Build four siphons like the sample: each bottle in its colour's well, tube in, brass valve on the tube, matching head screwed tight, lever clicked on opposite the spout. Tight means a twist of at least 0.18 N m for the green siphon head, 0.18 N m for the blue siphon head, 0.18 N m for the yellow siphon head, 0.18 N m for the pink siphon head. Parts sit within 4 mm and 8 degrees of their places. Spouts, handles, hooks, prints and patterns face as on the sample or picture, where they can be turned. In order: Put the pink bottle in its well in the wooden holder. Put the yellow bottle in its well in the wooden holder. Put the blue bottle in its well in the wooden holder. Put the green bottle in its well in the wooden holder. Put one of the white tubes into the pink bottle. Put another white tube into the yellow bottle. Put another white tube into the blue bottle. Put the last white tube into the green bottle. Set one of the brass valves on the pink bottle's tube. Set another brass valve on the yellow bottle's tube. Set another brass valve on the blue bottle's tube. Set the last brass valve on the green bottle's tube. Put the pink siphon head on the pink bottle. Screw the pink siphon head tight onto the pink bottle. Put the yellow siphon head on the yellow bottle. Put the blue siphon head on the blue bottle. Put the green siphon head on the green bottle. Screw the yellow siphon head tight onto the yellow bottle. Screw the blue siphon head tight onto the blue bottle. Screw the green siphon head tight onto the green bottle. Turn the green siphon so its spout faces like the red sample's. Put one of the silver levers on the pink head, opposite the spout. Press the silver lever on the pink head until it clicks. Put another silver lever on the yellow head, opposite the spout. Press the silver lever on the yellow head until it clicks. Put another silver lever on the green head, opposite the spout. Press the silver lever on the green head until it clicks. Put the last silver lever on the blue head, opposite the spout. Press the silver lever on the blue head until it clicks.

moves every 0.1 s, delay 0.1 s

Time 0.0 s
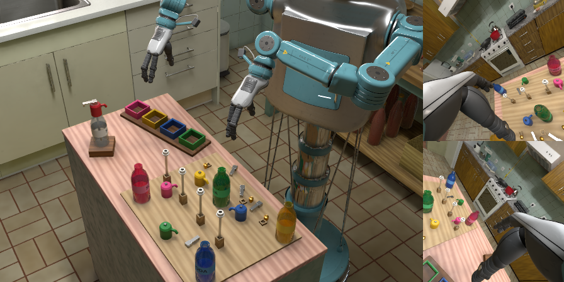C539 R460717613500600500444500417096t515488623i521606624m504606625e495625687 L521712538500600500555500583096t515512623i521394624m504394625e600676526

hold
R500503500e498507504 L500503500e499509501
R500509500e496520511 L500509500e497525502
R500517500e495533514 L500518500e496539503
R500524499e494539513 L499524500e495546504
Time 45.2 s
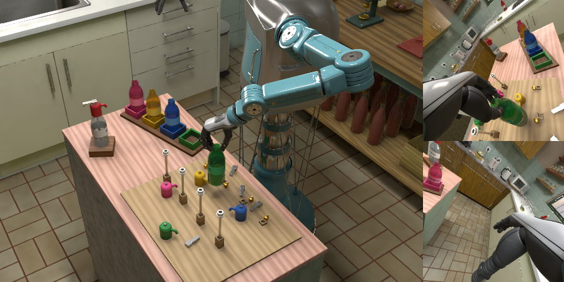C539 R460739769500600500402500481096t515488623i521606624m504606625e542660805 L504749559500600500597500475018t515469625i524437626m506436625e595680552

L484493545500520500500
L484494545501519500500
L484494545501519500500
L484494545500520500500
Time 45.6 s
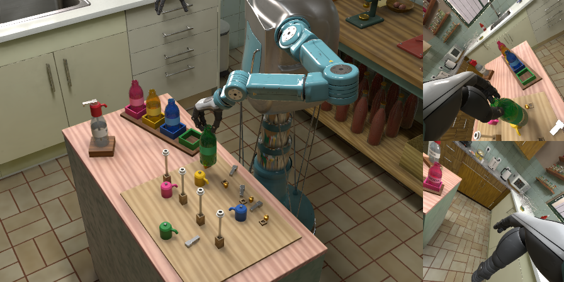C539 R460739769500600500402500481096t515488623i521606624m504606625e541660805 L497746578500600499585499448018t515469625i524437626m506436625e585689547

L484494545500520500500
L484494545501519500500
L484495545501519500500e451528504
L485498545500519500500
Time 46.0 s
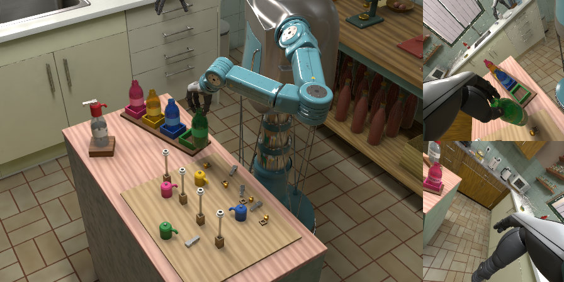C539 R460739769500600500402500481096t515488623i521606624m504606625e542660805 L491743598500600500566500425018t515469625i524437626m506436625e567704546

L485505543500519500500
L487513539500519500500
L491519527500516501500
L496522514501512501500
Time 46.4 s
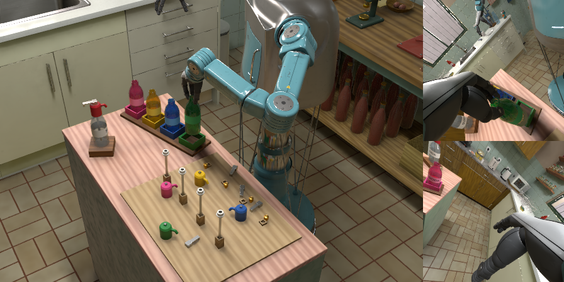C539 R460739769500600500402500481096t515488623i521606624m504606625e541660805 L484745616500600499543499410018t515469625i524437626m506436625e547714551

L499515505501507500500
L500506501
hold
hold
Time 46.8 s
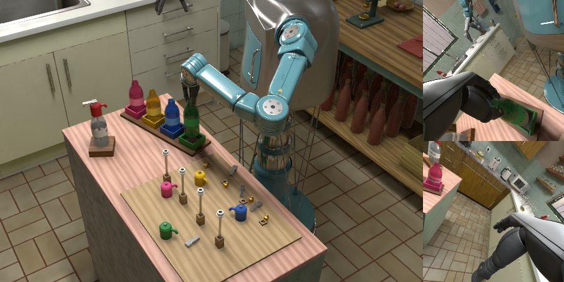C539 R460739769500600500402500481096t515488623i521606624m504606625e541660805 L483751620500600500531500405018t515469625i524437626m506436625e543718553

hold
hold
hold
L500499499
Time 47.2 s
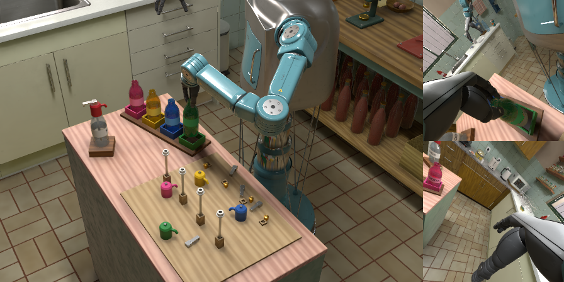C539 R460739769500600500402500481096t515488623i521606624m504606625e542660805 L483752620500600500532500405018t515469625i524437626m506436625e543718553

hold
hold
hold
L500506501
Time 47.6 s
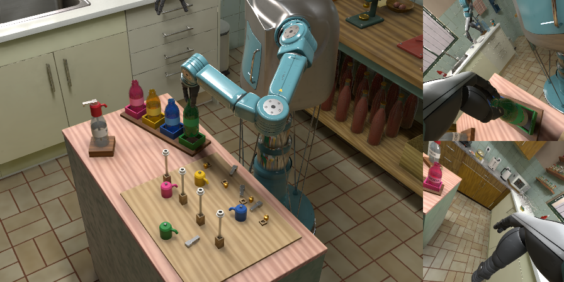C539 R460739769500600500402500481096t515488623i521606624m504606625e541660805 L483751620500600500532500405018t515469625i524437626m506436625e543718553

L501513501
L501513501
L500510500
L500509500
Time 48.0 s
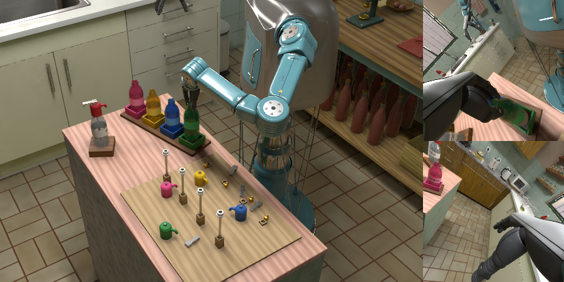C539 R460739769500600500402500481096t515488623i521606624m504606625e541660805 L484755620500600500532500405018t515469625i524437626m506436625e544719554

L500509500
L500509500
L500509500
L500508500
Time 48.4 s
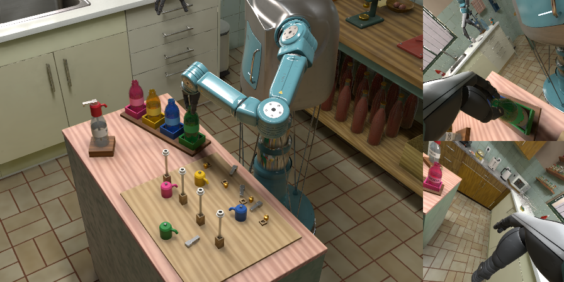C539 R460739769500600500402500481096t515488623i521606624m504606625e541660805 L484759620500600500532500405018t515469625i524437626m506436625e545721554

L500507500
L500505500
hold
hold
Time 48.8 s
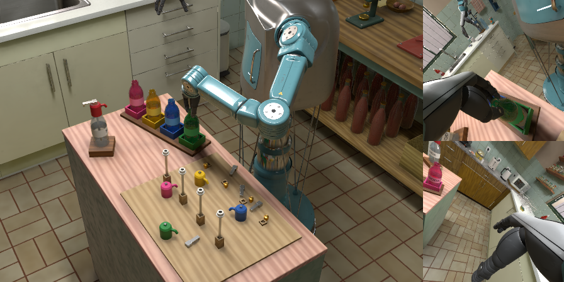C539 R460739769500600500402500481096t515488623i521606624m504606625e541660805 L484762620500600500532500405018t515469625i524437626m506436625e545722554

L500500500500501500500t500493498i499504499m500503499
Lt500498500i500501500m500501500
Lt500501500i500499500m500499500
L500500500500499500500t500501500i500499500m500499500
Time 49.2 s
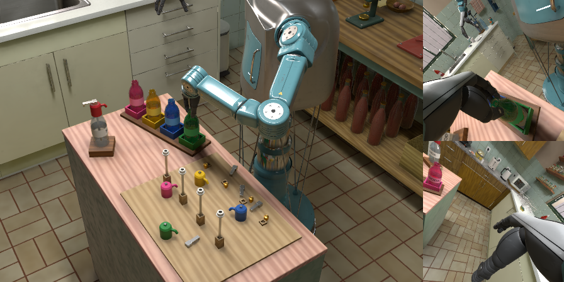C539 R460739769500600500402500481096t515488623i521606624m504606625e541660805 L483762620500600500531500405019t515470625i524436626m506436625e545722554

Lt500501500i500498500m500498500
L500499500t500502500i500497500m500497500
L500490500t500506500i500494500m500494500
L499480498t500502500i500498500m500498500
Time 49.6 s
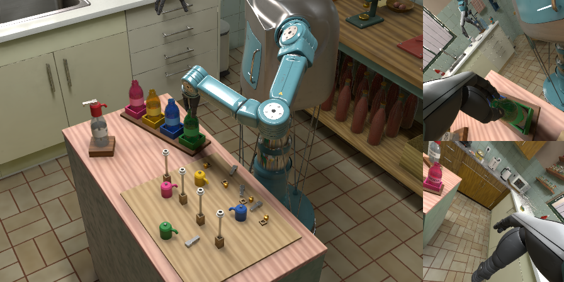C539 R460739769500600500402500481096t515488623i521606624m504606625e541660805 L483762620500600500532500405023t515472625i524434626m506433626e545722554

L496479488t500502500i500498500m500499500
L491483476499499500500
L486488463
L483492455500499500500
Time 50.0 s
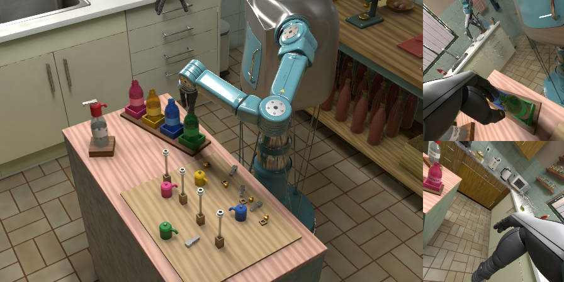C539 R460739769500600500402500481096t515488623i521606624m504606625e542660805 L481754613500600499533499405029t515475625i524431626m506431625e545718553

L482495452500498500500
L482496451
L482496451500499500500
L482496452500499500500
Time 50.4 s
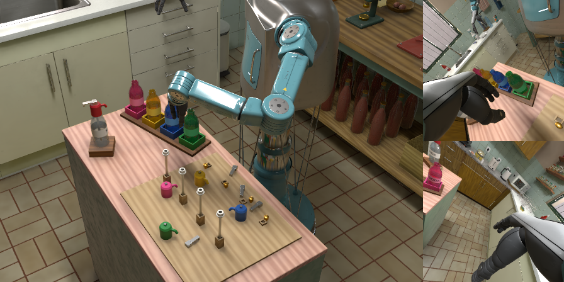C539 R460739769500600500402500481096t515488623i521606624m504606625e542660805 L473751592500600500534500406030t515475625i524431626m506431625e546716552

L482499452e488494503
L483502454499498500500
L487508466
L492512479
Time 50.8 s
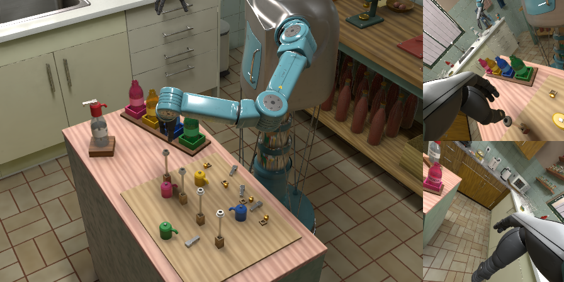C539 R460739769500600500402500481096t515488623i521606624m504606625e542660805 L466751572500600501536500407030t515475625i524431626m506431625e541714553

L496509490
hold
L500501500
hold
L500500500
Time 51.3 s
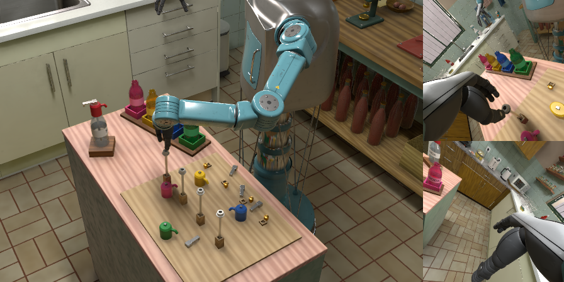C539 R460739769500600500402500481096t515488623i521606624m504606625e541660805 L464754569500600500536500407030t515475625i524431626m506431625e538715554

hold
L500504500
L500511500
L500517500
L500519500
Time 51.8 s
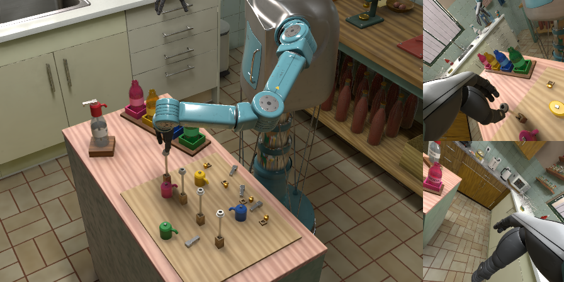C539 R460739769500600500402500481096t515488623i521606624m504606625e541660805 L464757569500600500536500407030t515475625i524431626m506431625e539715554

L500515500t500493500i500507500m500505500
L500508500
L500503500t500493500i500507500m500505500
Lt500494500i500507500m500506500
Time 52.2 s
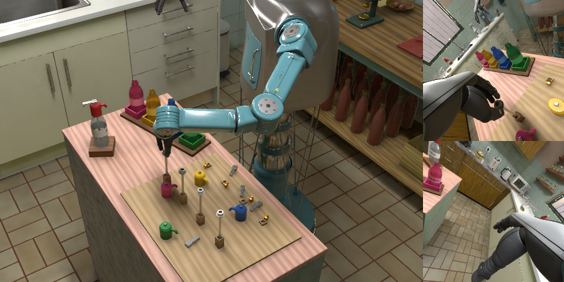C539 R460739769500600500402500481096t515488623i521606624m504606625e541660805 L464763569500600500536500407019t515470625i524436626m506435626e539718555

Lt500494500i500507500m500505500
Lt500499499m500506499
Lt501496499i499504499m500501499
Lt501492497i499505498m500502498
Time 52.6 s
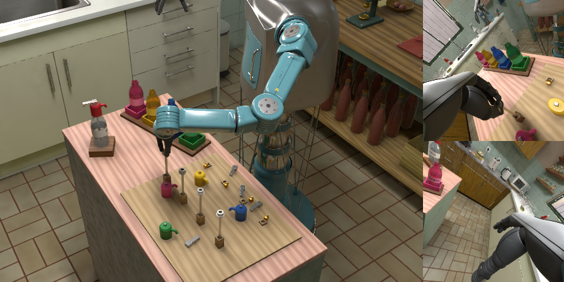C539 R460739769500600500402500481096t515488623i521606624m504606625e541660805 L464763569500600500536500407012t514468625i524442627m506440626e539718555

Lt501490497i499504498
Lm500502499
Lt501492498m500503499
hold
L500494500
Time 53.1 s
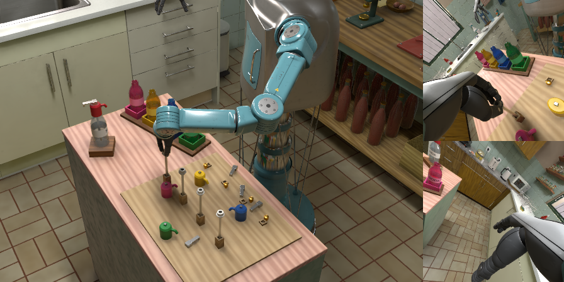C539 R460739769500600500402500481096t515488623i521606624m504606625e541660805 L464763569500600500536500407011t514466624i524441626m506439625e539718555

L500484500
L500472500
L500463500
L497462506
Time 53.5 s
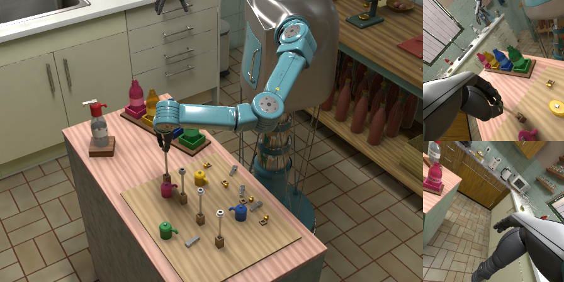C539 R460739769500600500402500481096t515488623i521606624m504606625e541660805 L464756569500600500536500407011t514466624i524441626m506439625e539716554

L493469517
L489477530501499500500e489491503
L485481541e484495507
L482484549500499500500e479498511
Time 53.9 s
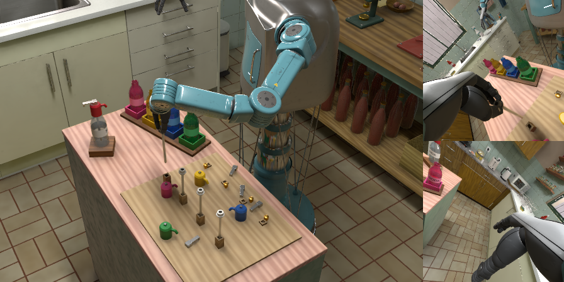C539 R460739769500600500402500481096t515488623i521606624m504606625e541660805 L462743575500600500537500407011t514466624i524441626m506439625e535711555

L481486551500499500500
L481486551500498500500
L481485551
L482486552501499500500
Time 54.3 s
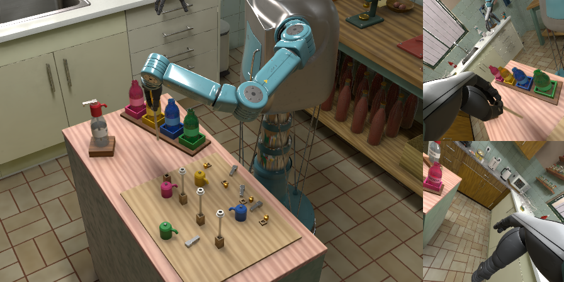C539 R460739769500600500402500481096t515488623i521606624m504606625e541660805 L454736597500600500539500408011t514466624i524441626m506439625e526710561

L482486551501499500500
L481486551
L481486551500498501500e473487527
L482486552
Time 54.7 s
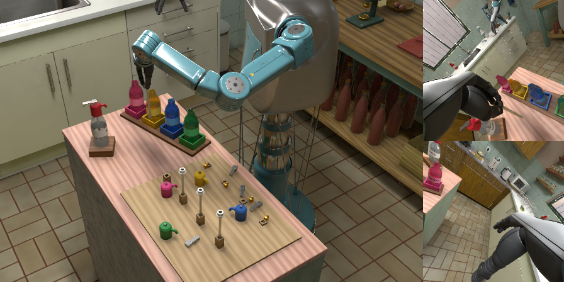C539 R460739769500600500402500481096t515488623i521606624m504606625e541660805 L446730619501600500540500408011t514466624i524441626m506439625e513708571

L482486551
L482486551500499500500
L481486551500498500500
L481487551
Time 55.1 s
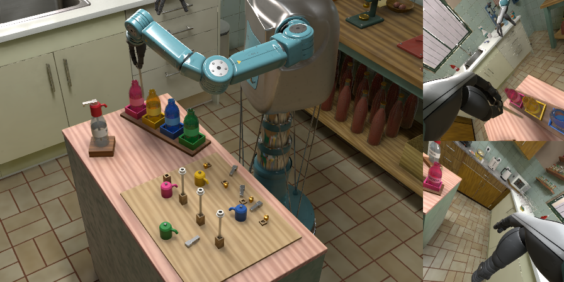C539 R460739769500600500402500481096t515488623i521606624m504606625e541660805 L438724641501600500542500409011t514466624i524441626m506439625e503702586

L482489551
L485495544500499501500
L489505531
L494509516
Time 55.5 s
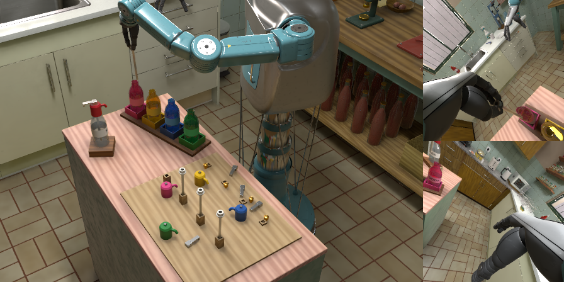C539 R460739769500600500402500481096t515488623i521606624m504606625e541660805 L431720662501600500543499410011t514466624i524441626m506439625e495696605

L498505506
hold
Lt502493499m500504499
hold
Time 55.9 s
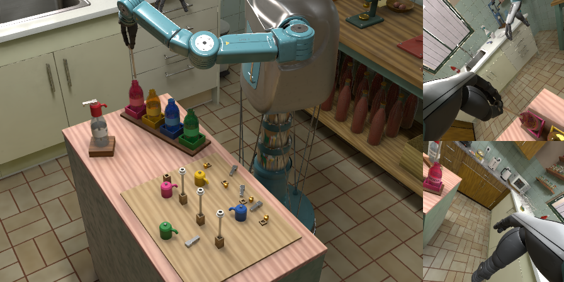C539 R460739769500600500402500481096t515488623i521606624m504606625e541660805 L429722667500600500544500410011t514466624i524441626m506439625e495696609

L498502500500499500500
L496506500
L497512500
L498516500
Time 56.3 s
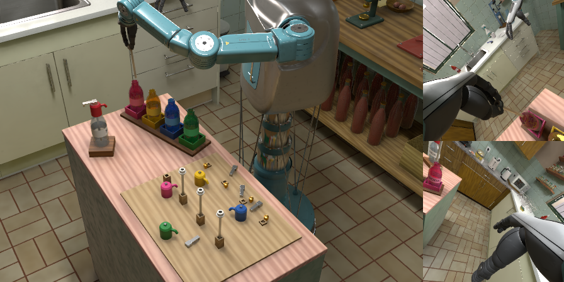C539 R460739769500600500402500481096t515488623i521606624m504606625e541660805 L429723667500600500545500411011t515466625i524441626m506439626e495697609

L499524500
L500533499e502518494
L501531499e503516493
L501516499
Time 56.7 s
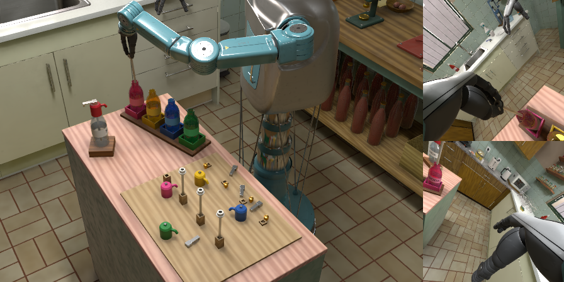C539 R460739769500600500402500481096t515488623i521606624m504606625e541660805 L428731667500600500545500411011t515466625i524441626m506439626e495703608

hold
hold
hold
L500518499
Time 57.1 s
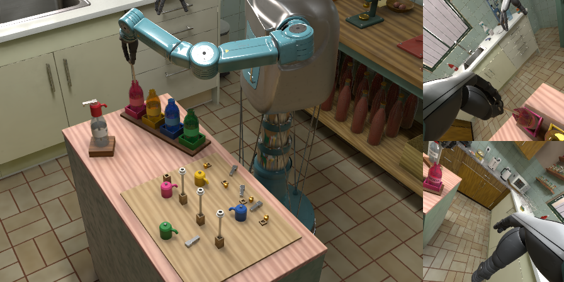C539 R460739769500600500402500481096t515488623i521606624m504606625e541660805 L428737667500600500545500411011t515466625i524441626m506439626e495705607

L501536499
L501543499
L501539498
L501529498
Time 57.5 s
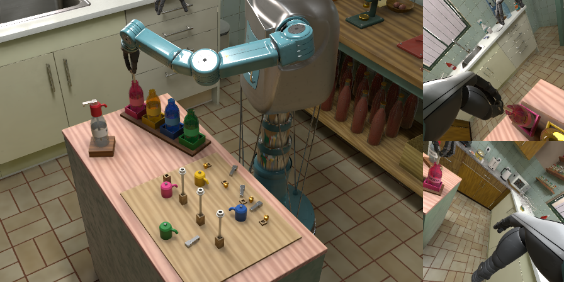C539 R460739769500600500402500481096t515488623i521606624m504606625e541660805 L429749666500600500545500410011t515466625i524441626m506439626e497712607

L500518499
L500508500
hold
L500501500
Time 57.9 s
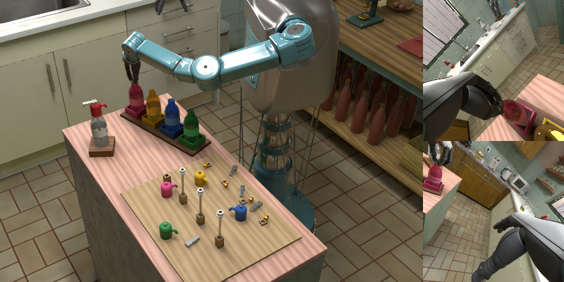C539 R460739769500600500402500481096t515488623i521606624m504606625e541660805 L429758666500600500545500411011t515467625i524442626m506439626e498716607

hold
L500501500t500494498i499503499m500503499
L500501500500501500500t500498500i500501500m500501500
L500501500500502500500t500501500i500499500m500499500
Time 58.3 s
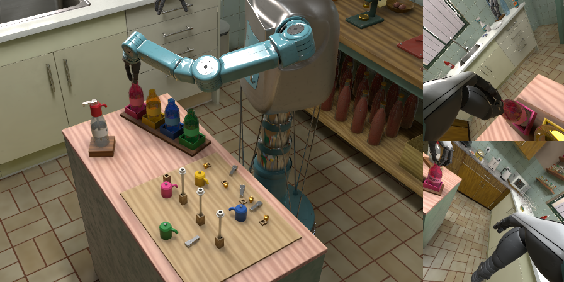C539 R460739769500600500402500481096t515488623i521606624m504606625e541660805 L429758666500600500545500411011t515467625i524442626m506439626e498716607

L500501500500501500500t500501500i500499500m500498500
L500501500500499500500t500502500i500498500m500497500
Lt500503500i500497500m500497500
L500498500t500506499i500493499m500493500
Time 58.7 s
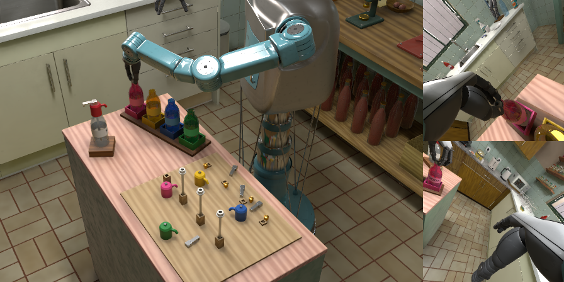C539 R460739769500600500402500481096t515488623i521606624m504606625e541660805 L429758666500600500544500410014t515468625i524440626m506438625e498716607

L500487499t500510499i499489499m500492500
L501475496t500506499i499492500m500495500
L506470485500499500500i500497500e501486481
L512473473t500499500
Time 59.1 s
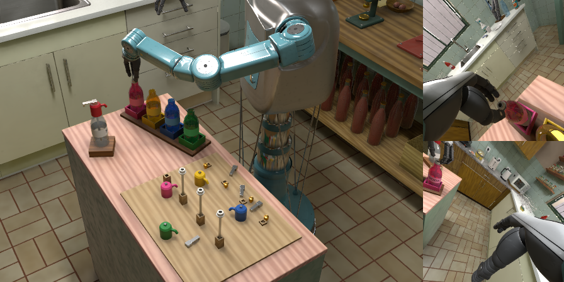C539 R460739769500600500402500481096t515488623i521606624m504606625e541660805 L429755666500600500544500410029t515475625i524432625m506431625e497714606

L517483460t500499500i500501500
L520493453500499499500
L521499450
L521501450500499500500
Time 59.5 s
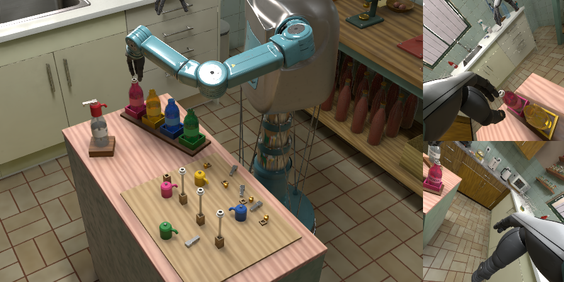C539 R460739769500600500402500481096t515488623i521606624m504606625e541660805 L436745650500600500546500411030t515476624i524431625m506430625e503713590

L521502450500499500500e527503461
L521503450500499499500e528501464
L520502450500499499500e529501468
L520502450e531501471
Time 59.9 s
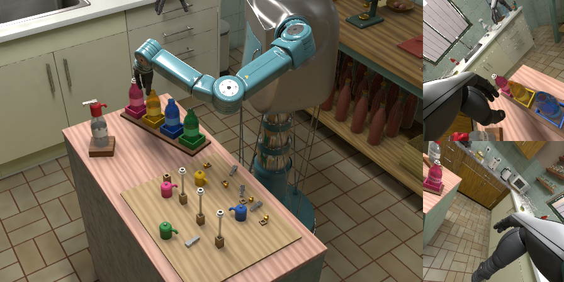C539 R460739769500600500402500481096t515488623i521606624m504606625e541660805 L445746628500600500547500412030t515476624i524431625m506430625e514715573

L521502450500499499500e532499473
L521502450
L521503450500499500500
L521503451500499500500
